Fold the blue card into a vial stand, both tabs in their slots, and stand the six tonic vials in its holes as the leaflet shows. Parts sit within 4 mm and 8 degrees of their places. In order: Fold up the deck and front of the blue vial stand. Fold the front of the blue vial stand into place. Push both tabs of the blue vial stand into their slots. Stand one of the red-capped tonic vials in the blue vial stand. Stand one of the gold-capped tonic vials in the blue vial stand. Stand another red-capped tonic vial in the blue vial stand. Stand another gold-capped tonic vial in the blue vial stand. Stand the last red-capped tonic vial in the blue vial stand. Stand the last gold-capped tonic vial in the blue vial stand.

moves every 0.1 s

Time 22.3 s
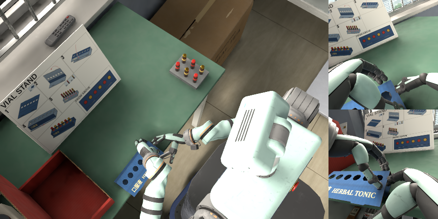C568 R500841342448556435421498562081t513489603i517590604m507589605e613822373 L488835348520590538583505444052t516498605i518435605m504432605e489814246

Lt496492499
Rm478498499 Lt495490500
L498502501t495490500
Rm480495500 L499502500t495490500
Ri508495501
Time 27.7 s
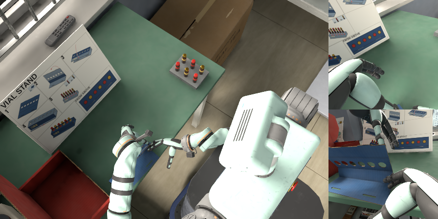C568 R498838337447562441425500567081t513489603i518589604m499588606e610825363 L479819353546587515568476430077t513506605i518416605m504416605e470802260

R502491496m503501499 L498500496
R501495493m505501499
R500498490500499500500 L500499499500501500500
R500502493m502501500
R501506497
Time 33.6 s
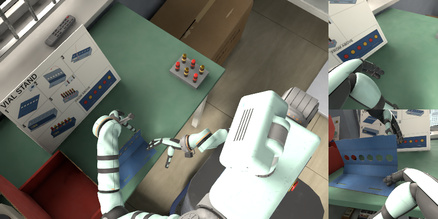C568 R497840339445562443428499569081t513489603i518589604m506590605e610825362 L468820367552585504556469423077t513506605i518416605m504416605e466795275

R501507499
R500506499
Rm495499501
Rm494499501
Rm493499501
L501499499
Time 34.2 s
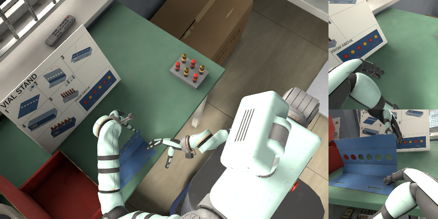C568 R497841339444561444428498569081t513489603i518589604m508590604e610825362 L468820367552585504556469423077t513506605i518416605m504416605e466795276

Rm492499501 L505502494499497500500
Rm492499501 L510505488500494500500
Rm491498502 L517503482501494501500
Rm491498502 L524499477502496503500
L526500474505496506500e512516471
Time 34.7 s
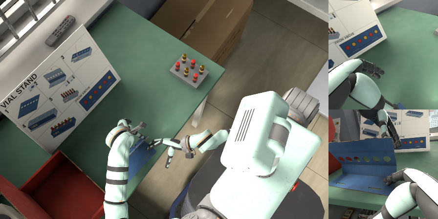C568 R497841339444561444428497569081t513489603i518589604m507590605e610825362 L477821359548587511564474428077t513506605i518416605m504416605e468799267

L526504473508495508500e519521467
Rm491498501 L523509475509495509500e523522466
L520512477509494509500
Rm490498501 L515512482509494510500
L510511487509494510500
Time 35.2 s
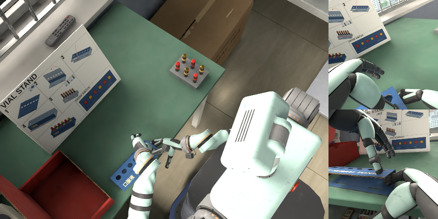C568 R497841339444561444428497569081t513489603i518589604m506590605e610825362 L487827348529591530574499433077t513506605i518416605m504416605e482810250

Rm489498500 L506511493507495507500
Rm489497500 L503511497504497504500
L501508499
hold
Ri503501500m488496501 L499501501t499500500
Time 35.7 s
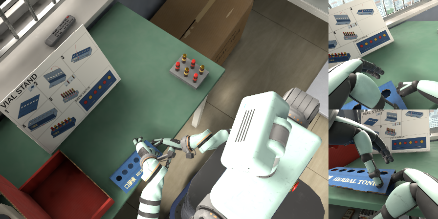C568 R497841338444561444428497569081t513489603i516589604m506590605e610825362 L488831346523590536577506436077t513506605i518416605m504416605e488813244

hold
Rm487496501
Ri504501500 Lt498500500
L500504500
Ri505501500m486496501 L500507500
Rm486495501 L499509501
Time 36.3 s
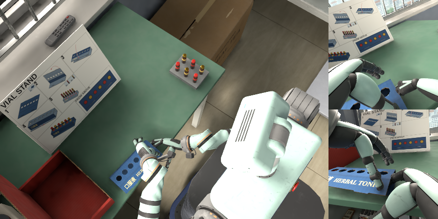C568 R497841338444560444428497569081t513489603i516589604m506590605e611825362 L488832346523590536577506436078t514506605i518416605m504416605e489813244

Rm485495501 L498511502
Ri506501500 L496511504t497499499
L495509505
Ri506500500m484494500
Ri506499500 Lt496496500
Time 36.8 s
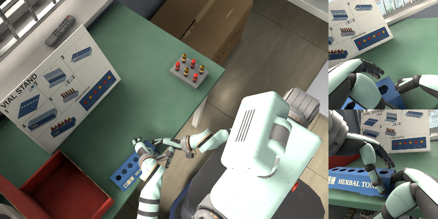C568 R497841339444560443428497569081t513489603i517590604m506590605e610825362 L487836348524590536577505436079t514508603i518416605m504416605e489814244

L498502501t496496501
Rm483494500 Lt496496501
hold
Ri504499501 Lt496495501
Rm483494501 Lt497494501
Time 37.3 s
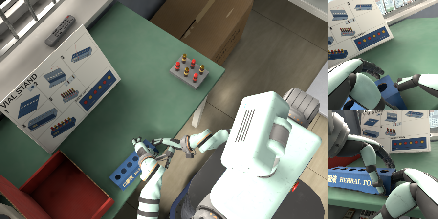C568 R497840339444560443427497569081t513489603i519591603m505590605e610825362 L487836348523590536577506436079t513508604i518416605m504416605e489814244

hold
Ri504497501
Rm483494500 Lt497494501
Ri503498500m482494499
Lt497494501
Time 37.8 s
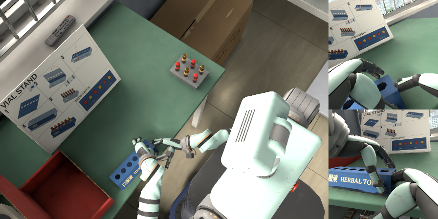C568 R497840338444560443427496569081t513489603i519588604m504590605e610825362 L487836348523590536577506436077t512506604i518416605m504416605e489814244

Ri502499500
Lt497495501
Ri502498501
Ri502496501
Ri501495501
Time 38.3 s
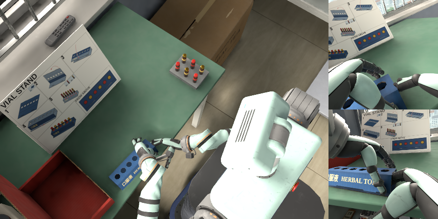C568 R497840338444560443427496569081t513489603i519586604m504590605e610825362 L487836348523590536577506436076t512505604i518416605m504416605e489814244

Ri501495501 L497499500t498496501
Ri501496501 L495497499t498497501
Ri501496502 L494496498
Ri501495502m483493500 L494497498
Rm484493500 L494498498
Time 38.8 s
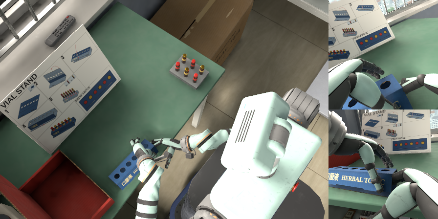C568 R497840338444560444427496568081t513489603i518581606m502590605e610825362 L485835346523590536577506436078t513507604i518416605m504416605e488813243

L494497498
Rm485494500 L494497498
L494497498
Ri500499500 L495498499t498494501
hold
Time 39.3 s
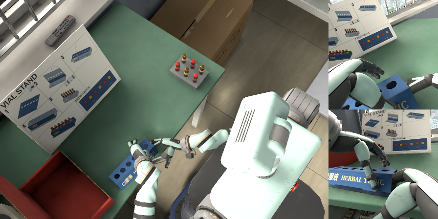C568 R497840338444560444427496568081t513489603i518580606m502590605e610825362 L483834345523590536577506436078t513507604i518416605m504416605e487811241

Ri500500499m486494500
Ri501501500
Ri501500500 Lt497494501
Ri501500500
R502508500497501496500i500499500m487494500
R502508500496501498500i500498500
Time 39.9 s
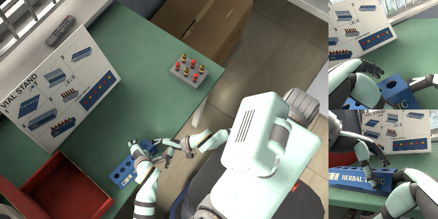C568 R497840338443560443427496568081t513489603i518581606m502590605e610825362 L483834345523590536577506436077t513506605i518416605m504416605e487811241

R502508501494501500500i500498501m487494500
R502508502492501501500i500497501
R502509501490501502500m488494501
R502509501490501503500i500500499 L498501502
R502509501490501503500i500507499m489494501 L498502502
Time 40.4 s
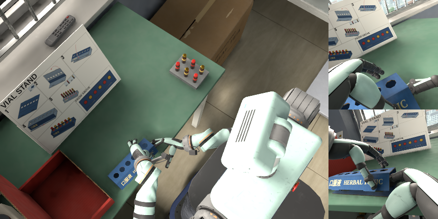C568 R497840339438546437428496569081t513489603i518579606m502590605e613824363 L483834345523590536577506436077t512505605i518416605m504416605e486811242

R502509501491501502500i500510498 L498502501
R501508501492501501500i500508498 L498502501
R501508500i500504499m489494500 L498502501
Rm490495500 L498501502
L498501502
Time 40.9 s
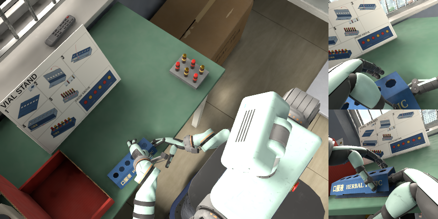C568 R497840339435538434428497570081t513489603i518588605m502590605e615824363 L482835346523590536577506436076t512505605i518416605m504416605e487812242

L498502502
hold
L498501501t499496500
Rm490495501
L499500501
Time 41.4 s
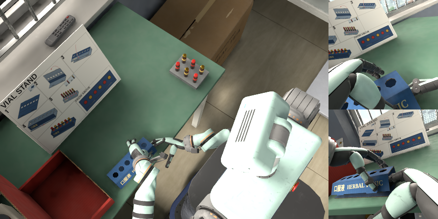C568 R497840339435538434428497570081t513489603i518588604m503590605e615824363 L482836346523590536577506436077t513505604i518416605m504416605e486812242

Lt498496501
Ri500501500
Ri500502499 Lt499496501i500503500m500503500
Lt500498500i500509500m500509500
Ri500501500 Lt500499500i500512500m500512500
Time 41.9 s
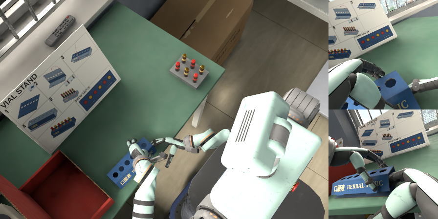C568 R497840339435538434428497570081t513489603i518590604m503590605e615824363 L482836346523590536577506436072t513506604i518422605m504422605e486812242

Lt500495501i500500501m500499500
Rm490495500 Lt500491502i500498501m500496500
Ri500499500
Lt500489501i500503500m500501500
hold
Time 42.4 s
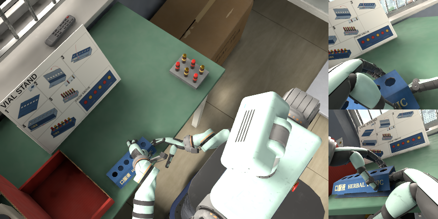C568 R497840339435538434428497570081t513489603i518590604m503590605e615824363 L482836346523590536577506436067t513502605i518423606m504421605e486812242

hold
Ri500499501
Rm490495501
L500499500
Li500502500m500501500
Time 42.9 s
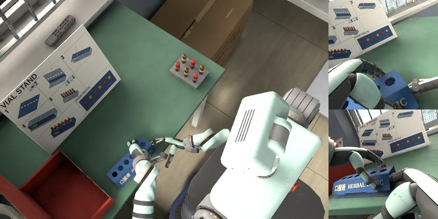C568 R497840339435538434428497570081t513489603i517591604m504589605e615824363 L482836346523590536577506436065t513501605i518424606m504422605e486812242

Ri501497501 L501499499
hold
Ri501498501 L502500498t500493501m500501500
L503500497t500492501i500503500m500502500
L502499498t500492500i500505500
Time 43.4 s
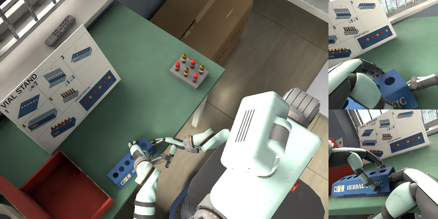C568 R497840339435538434428497570081t513489603i518588605m504590605e615824363 L483836345523590536577506436064t513499605i518423606m504423605e487812241

L501499499
Lt499493500m500502500
Ri500501499 Lt499492500i500506500m500503500
Lm500504500
hold
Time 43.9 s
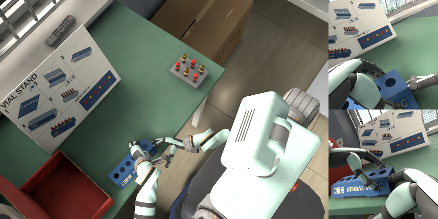C568 R497840339435538434428497570081t513489603i518587605m504589605e615824363 L483836345523590536577506436060t513497605i518425606m504425605e487812241

Ri500503499
Lt500491500i499506500
R500506499i500504498m489496500
R498506501i500502499 L500500500
R497506502i500501500 L500501500
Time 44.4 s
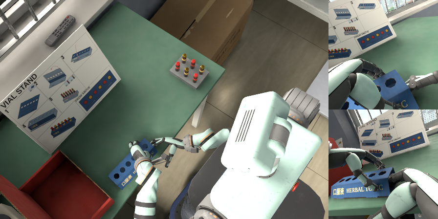C568 R497840339435538434428498570081t513489603i518588605m503587605e615824363 L483836345523590536577506436058t513497605i518426606m504425605e487812241

R497507502 L500502500
R496507502 L500503500
Rm489501500 L500503500500500500500
Rm489503500 L500503500
Rm488504500
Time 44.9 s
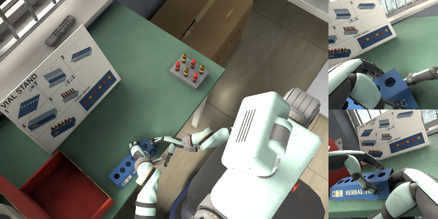C568 R496840340435538434429498570081t513489603i517589604m504584605e613824364 L483837345522590536577507436058t513496605i518426606m504425605e488812241

Rm488505500
Rm488506500
Rm488507500
R498507500499499496500i502501500m487508499
R498506500501499494500m487509499 Li500507500m500504500
R498506499503499492500m487510498
R497506499504500491500i502501500m487511498e492500505
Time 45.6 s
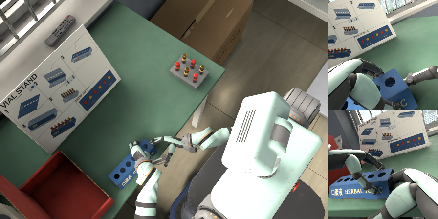C568 R496840340436541435428497570081t513489603i517590604m504585606e613824364 L483837345522590536577507436058t513496605i518426606m504425605e488812240

R497506499505500490500m486511497e491500505
R497506499505499490500i503500500m486512497e491501503
R497506499504499492500e492501502
Rm485506497
R498505500500500495500i504499500
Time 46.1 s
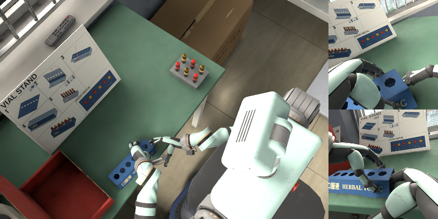C568 R496840340440553440428497569081t513489603i516590604m505591605e611824364 L483837345522591536577507436057t513496605i518426605m503425605e488812240

Ri505499500m484506497
Rm484504498
R498506499i505500500 L500501501t500489500i500508500m500504499
Ri505501500m484502499 L500499501498500497500t501484499i500511500m500506499
Ri505502500 L499498501496500495500
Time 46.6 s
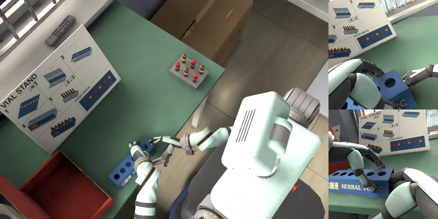C568 R496840340440554441428497570081t513489603i517588605m504593605e611824364 L483837345524591535577504436056t513495605i518427605m503426605e487812241

Rm484501499 L499498501t501483499i500512499m500507499
Ri504501500m484500499 L500499501498500498500
Rm485500499 L500499501
Lt501488499i500509499
Ri501501499m485499499 L500499501t501492500i500507500m500504500
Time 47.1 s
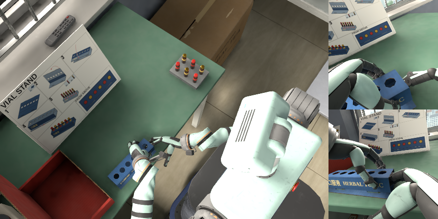C568 R496840340440554441428496570081t513489603i520589604m503592604e611824364 L483836345527591532577499436050t513491605i518428605m503427605e486811243

Lt500496500i500504500m500503500
Ri500502500m486498500 Lt500499500i500503500m500502500
Rm486497500 Lt500501500i500502500m500502500
Ri500502500m487496501 Lt500499500i500504500
Lt500495500i500507500m500504499
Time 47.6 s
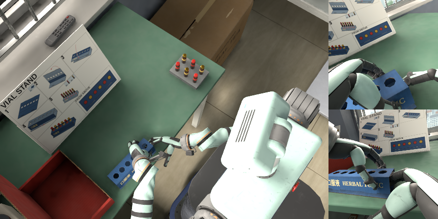C568 R496840340440555441428496570081t513489603i519590604m503593604e611824364 L483836345527591532577499436055t513494604i518427605m503426605e485811243

Ri500501500m487496501 Lt500489500i500510500m500506499
Rm487495501 Lt501485499i500512500m501507499
R499507499497499497500 Lt501484499
R500507499495499499500m488495501 Lt501484499i499513499m500508499
R500508499492500501500i500499500m488495501 Lt501486499m500508499
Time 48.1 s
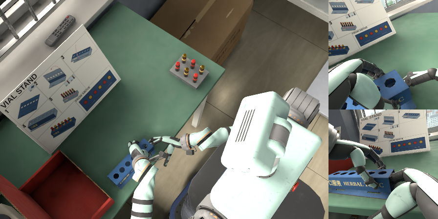C568 R496840340440553441428496569081t513489603i518590604m502592605e611824365 L483836345527591532577499436050t513491605i518429606m504428605e485811243

R500508500491500502500m489494501 L500499500t500489499i500511499
R500508500490500502500 Lt501492499i500507499m500505499
R500508499491500502500i499500500 L500499501t500496500i500504500m500503500
R500508499492499501500m490494501 Lt500498500i500502500m500502500
R500508498494499499500 L499499500t500499500i500501500m500501500
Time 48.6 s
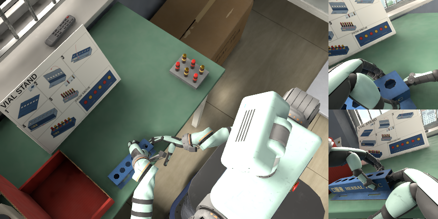C568 R496840341434539435429497570081t513489603i518589604m502591605e613824364 L482836346527591532577499436049t513491605i517430605m503429605e485811243

Li500502500
Lt501493500i500505500m501503500
Rm490493502 Lt501487499i500509499m501505499
Rm491493502 Lt501484498i500511499m500506499
Lm500506499
